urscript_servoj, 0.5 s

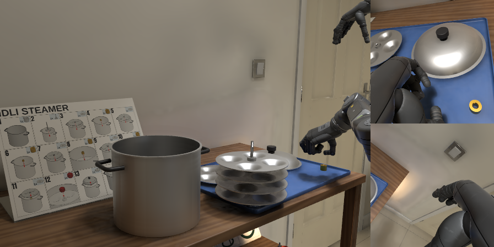R joints 116 4 -61 81 72 -115 70, 435 41 459, 0 0 -100, 100 0 0, 96, tips 15 -12 123, 21 106 124, 4 106 125, -13 107 122, -28 104 102. L joints 29 66 -42 135 30 -78 96, 407 259 73, 17 -30 -94, -86 -51 1, 20, tips 17 -22 106, 17 -72 108, 6 -43 74, -10 -41 66, -21 -39 60. Torso joints 317. Base. Camera -234 1372 403, 76 -63 -18, -64 -77 0
servoj([2.0193, 0.0747, -1.0672, 1.4217, 1.2520, -2.0048, 1.2197]) # right
rq_move(0) # right
set_thumb([0.015, -0.012, 0.123]) # right
set_index([0.021, 0.106, 0.124]) # right
set_middle([0.004, 0.106, 0.125]) # right
set_ring([-0.013, 0.107, 0.122]) # right
set_little([-0.028, 0.104, 0.102]) # right
servoj([0.5080, 1.1526, -0.7290, 2.3515, 0.5215, -1.3660, 1.6812]) # left
rq_move(201) # left
set_thumb([0.017, -0.022, 0.106]) # left
set_index([0.017, -0.072, 0.108]) # left
set_middle([0.006, -0.043, 0.074]) # left
set_ring([-0.010, -0.041, 0.066]) # left
set_little([-0.021, -0.039, 0.060]) # left
set_torso([0.317])
set_base([0.000, 0.000, 0.0000])

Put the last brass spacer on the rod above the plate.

servoj([2.0196, 0.0725, -1.0678, 1.4197, 1.2518, -2.0045, 1.2200]) # right
servoj([0.5274, 0.9967, -0.8033, 2.3162, 0.4319, -1.3902, 1.6166]) # left
rq_move(200) # left
set_middle([0.006, -0.043, 0.073]) # left
set_base([0.000, 0.000, -0.0001])
